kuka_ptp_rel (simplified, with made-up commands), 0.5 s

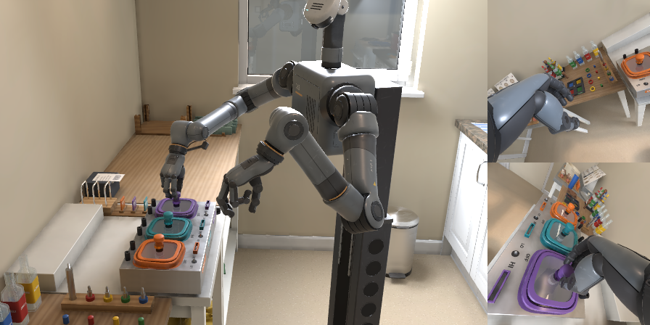R joints 23 61 -42 113 66 -49 -10, 526 -175 1011, -1 -1 -100, 58 82 -1, 24, tips 16 27 123, 25 68 124, 6 67 124, -13 40 61. L joints 6 37 29 130 46 -107 7, 455 437 1239, 0 -1 -100, -100 -1 0, 36, tips 17 -20 124, 26 -73 124, 6 -73 124, -13 -40 67. Torso joints 843. Base. Camera 733 1464 1767, -25 -90 -36, -96 26 1

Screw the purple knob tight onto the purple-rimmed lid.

R: PTP_REL {A1 -10.58, A2 -20.31, A3 2.31, A4 2.23, A5 -54.02, A6 -26.13, A7 62.32}
R: GRIP(9.4)
L: PTP_REL {A1 -0.02, A2 -0.01, A3 0.01, A4 -0.28, A5 -0.01, A6 0.18, A7 -0.18}
L: GRIP(36.5)
